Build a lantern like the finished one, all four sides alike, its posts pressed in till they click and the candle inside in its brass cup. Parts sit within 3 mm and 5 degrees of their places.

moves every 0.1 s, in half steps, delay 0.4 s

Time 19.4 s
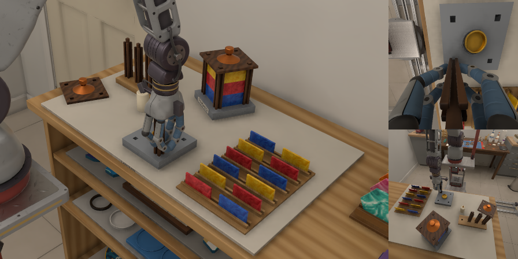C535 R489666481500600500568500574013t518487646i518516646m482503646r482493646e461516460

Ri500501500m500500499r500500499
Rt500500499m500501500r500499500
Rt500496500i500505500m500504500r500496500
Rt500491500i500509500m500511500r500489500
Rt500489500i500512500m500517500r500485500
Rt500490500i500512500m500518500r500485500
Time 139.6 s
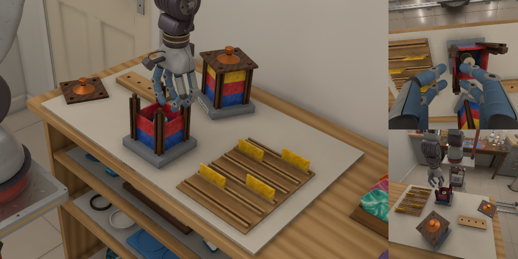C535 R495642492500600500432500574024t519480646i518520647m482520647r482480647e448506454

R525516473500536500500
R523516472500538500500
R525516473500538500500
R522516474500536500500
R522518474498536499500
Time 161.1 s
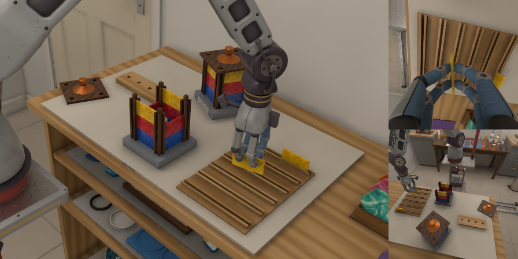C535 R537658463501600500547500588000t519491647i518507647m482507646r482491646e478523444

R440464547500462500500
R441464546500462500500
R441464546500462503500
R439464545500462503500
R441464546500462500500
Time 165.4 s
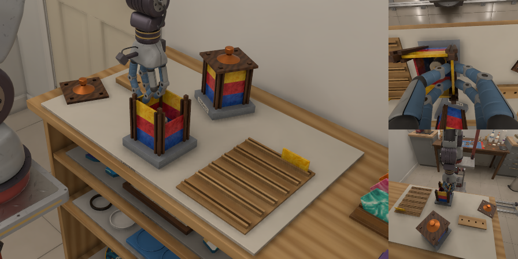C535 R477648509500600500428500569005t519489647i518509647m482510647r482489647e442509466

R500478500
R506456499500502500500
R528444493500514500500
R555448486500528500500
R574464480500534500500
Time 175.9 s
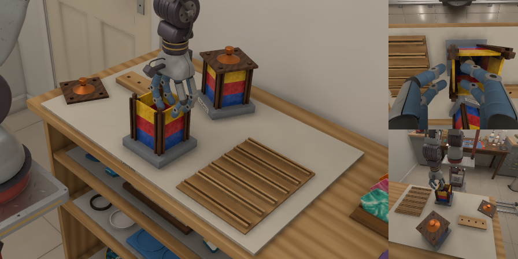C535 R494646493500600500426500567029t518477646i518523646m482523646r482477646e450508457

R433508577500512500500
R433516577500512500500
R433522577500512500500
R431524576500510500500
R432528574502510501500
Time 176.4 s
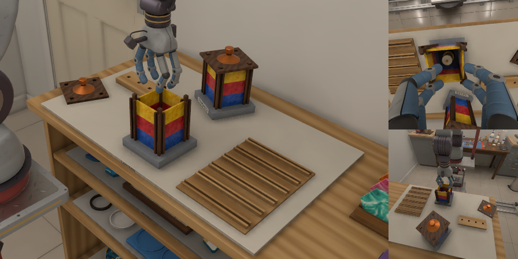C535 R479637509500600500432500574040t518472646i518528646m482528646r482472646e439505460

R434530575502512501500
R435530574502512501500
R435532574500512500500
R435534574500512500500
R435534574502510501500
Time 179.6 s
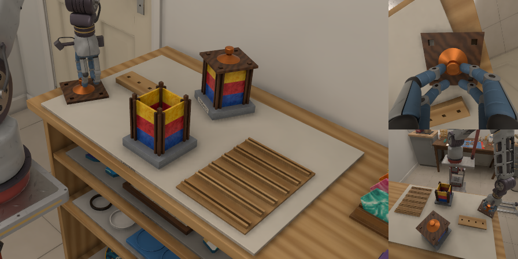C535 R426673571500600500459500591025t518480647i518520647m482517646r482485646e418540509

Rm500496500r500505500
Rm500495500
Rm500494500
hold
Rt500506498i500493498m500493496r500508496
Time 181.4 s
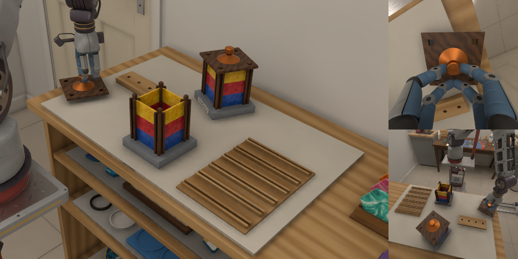C535 R426669570500600500459500591020t518483646i518519646m482506647r482496647e418538507

R567440430498488499500
R568444429498486499500
R567446430500486500500
R568448429499488502500
R569448427497488500500
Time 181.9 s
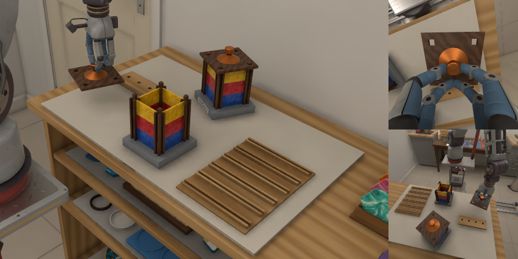C535 R441651555500600500450499586020t518483646i518519646m482506647r482496647e424522492

R570450425498488499500
R569452427500488500500
R570454425500488500500
R572458424498488499500
R574464423498486499500
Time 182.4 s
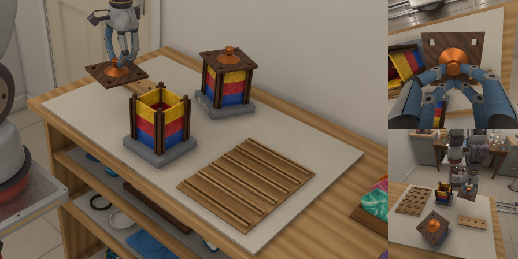C535 R461635533500600500439500579020t518483646i518519646m482506647r482496647e431508471

R574474423498488499500
R567498430498488499500
R554520441500490500500
R533532465500494500500
R512530487
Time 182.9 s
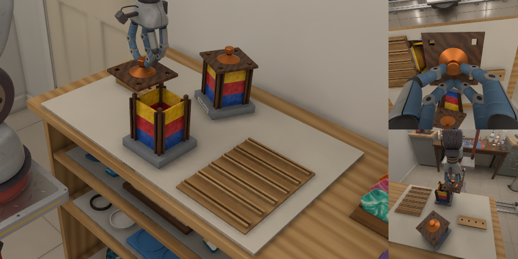C535 R479626515500600500430500572020t518483646i518519646m482506647r482496647e434503458

R503520500
R500506500498500499500
hold
hold
R500504503
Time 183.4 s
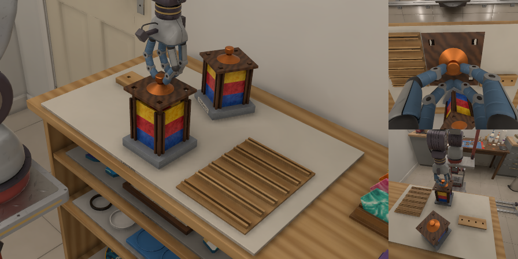C535 R489631504500600500426500568020t518483646i518519646m482506647r482496647e441504455

R500510503
R502514501
R500516500
R500516500
R500512500
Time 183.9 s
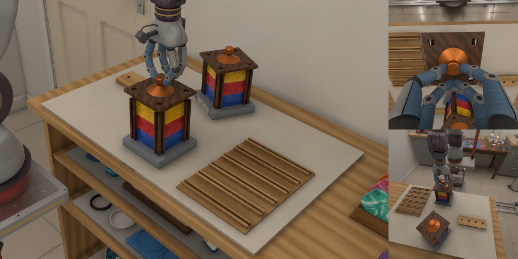C535 R489632504500600500426500568020t518483646i518519646m482506647r482496647e441504456

R500506500
hold
hold
Rt500510497i500486495m500484492r500516492
Rt500503499i500495499m500494498r500506498
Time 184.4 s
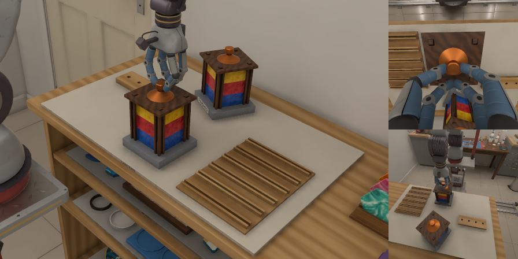C535 R489636504500600500426500568020t518483646i518519646m482506647r482496647e443505458

Rt500499500i500501500m500501500r500499500
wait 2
Rt500499500i500501500m500500499r500500499
Rt500497500i500503500m500502500r500498500
Rt500493500i500507500m500508500r500492500
Rt500490500i500510500m500514500r500486500
Rt500489500i500511500m500519500r500480500
Rt500489500i500512500m500518500r500480500
Rt500489500i500512500m500516500r500483500
Rt500489500i500512500m500513499r500486499
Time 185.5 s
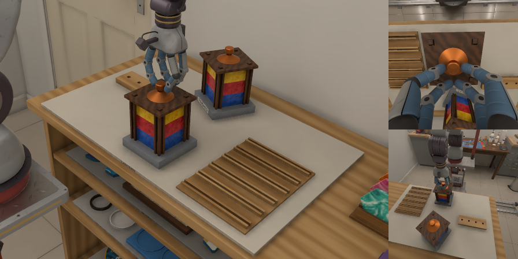C535 R489636504500600500426500568031t518477647i518524646m482511647r482491647e443506458

R500492500t500489500i500512500m500512500r500488500
R500476500t500489500i500512500m500512500r500488500
R500454500m500509500r500491500
R500428500t500497500i500504500
R500412500t500501500i500499500
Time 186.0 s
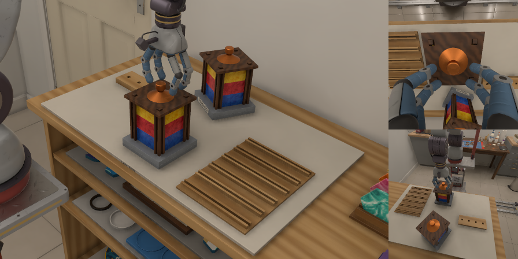C535 R489636504500600500426500568066t518459647i518541646m482536647r482465647e443506458

R500410500t500502500
R500424500t500503500i500497500
R500444500i500497500
R500466500i500497500
hold
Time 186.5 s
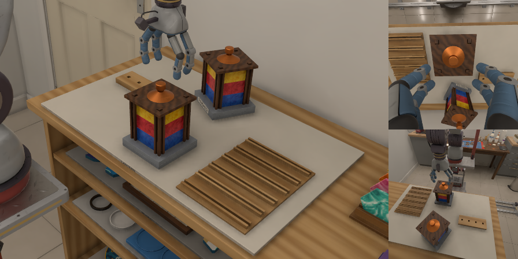C535 R489622504500600500426500568087t518449647i518552647m482547647r482453647e437501451

hold
hold
R500500500
hold
hold
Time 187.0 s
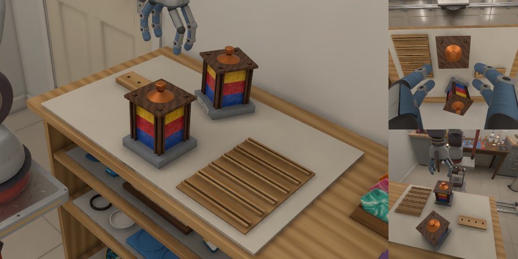C535 R489608504500600500426500568080t518452647i518549646m482548647r482453647e432498446

hold
hold
hold
hold
hold
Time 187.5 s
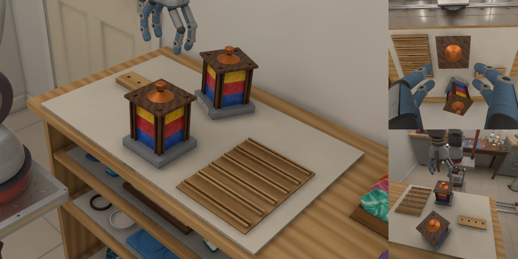C535 R489609504500600500426500568080t518452647i518548646m482548647r482453647e432498446

hold
hold
hold
hold
hold
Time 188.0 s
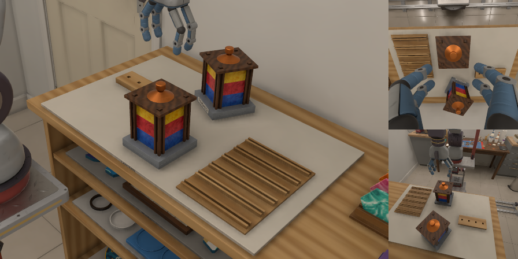C535 R489609504500600500426500568080t518452647i518548646m482548647r482453647e432498446

done
